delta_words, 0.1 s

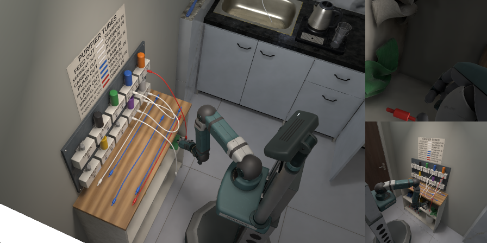R 136 1868 1245, 12 50 86, -99 0 14, 10, tips 17 29 107, 18 65 108, 6 44 74. Base. Camera 2517, 5 80 60, 100 -6 0

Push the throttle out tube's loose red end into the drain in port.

R left 1 down 9 away 20 tipnear 2 ccw 1 tipright 4 close 5t501504498i500496498m500500499
